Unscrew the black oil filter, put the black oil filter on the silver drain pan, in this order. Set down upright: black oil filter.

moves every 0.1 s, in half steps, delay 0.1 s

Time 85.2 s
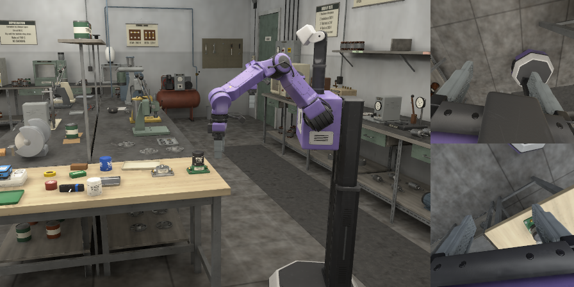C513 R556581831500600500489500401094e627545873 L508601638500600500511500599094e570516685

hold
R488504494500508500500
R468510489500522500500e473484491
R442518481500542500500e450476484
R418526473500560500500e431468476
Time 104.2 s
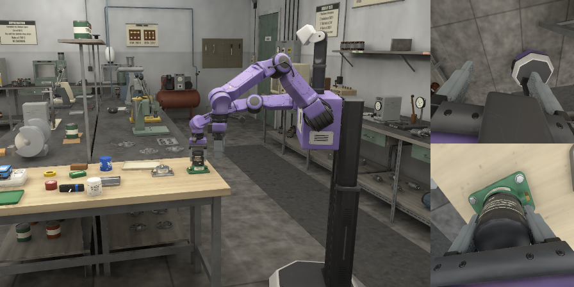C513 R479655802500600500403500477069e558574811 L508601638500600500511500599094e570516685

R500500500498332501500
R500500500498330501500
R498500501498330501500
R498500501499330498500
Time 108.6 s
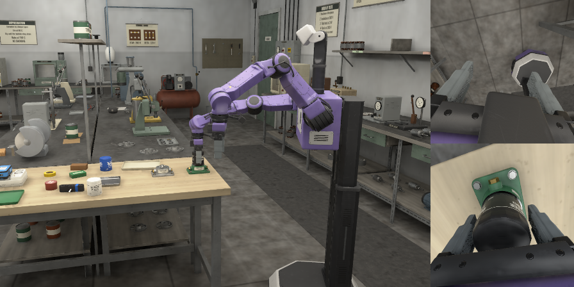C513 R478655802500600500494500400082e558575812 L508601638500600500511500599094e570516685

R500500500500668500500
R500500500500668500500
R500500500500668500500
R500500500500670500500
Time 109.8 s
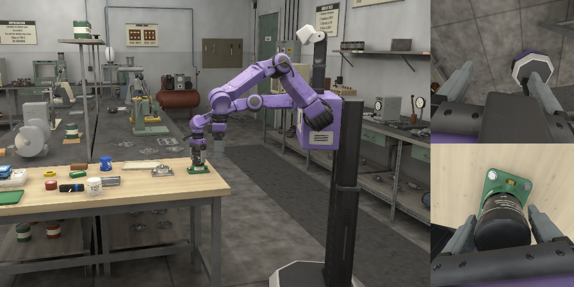C513 R478655802500600500437500577082e558572809 L508601638500600500511500599094e570516685

hold
hold
hold
R500500500500500500460
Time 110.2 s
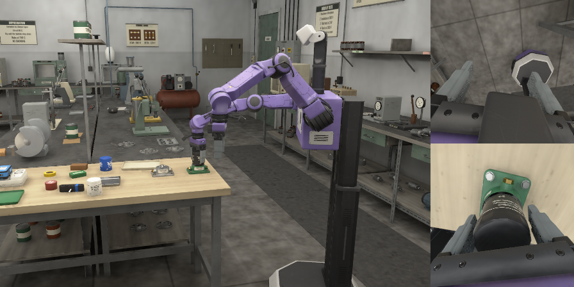C513 R478655802500600500439500579082e558573809 L508601638500600500511500599094e570516685

R500500500500500500460
R501500502500500500460
R500500500500500500490
R500500500500492500490
R500500500500450500490
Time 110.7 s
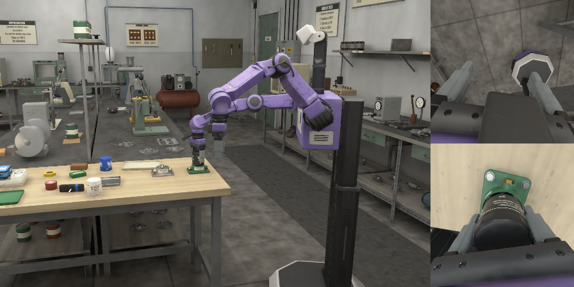C513 R478655802500600500438500579069e558573809 L508601638500600500511500599094e570516685

R500500500500402500500e501504511 Le500500500
R501500502500362500500
R501500502500342500500
R501500502500336500500
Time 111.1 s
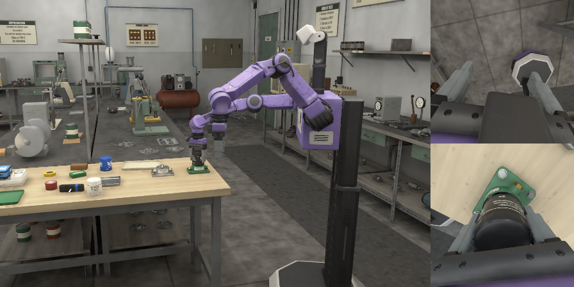C513 R478655802500600500405500531069e558573810 L508601638500600500511500599094e570516685

R500500500500332500500
R498500501500332500500
R498500501500332500500
R498500501500332500500
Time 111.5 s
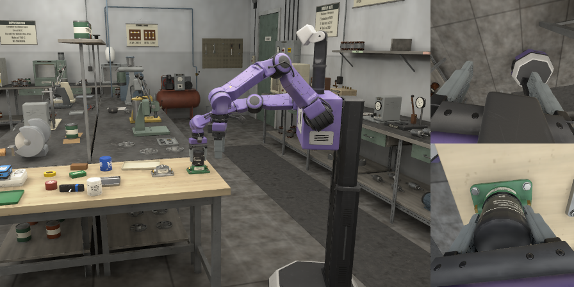C513 R479655802500600500410500456069e558574811 L508601638500600500511500599094e570516685

R498500501500332500500
R498500501500330500500e502506513
R498500501500330500500
R497500499499332498500
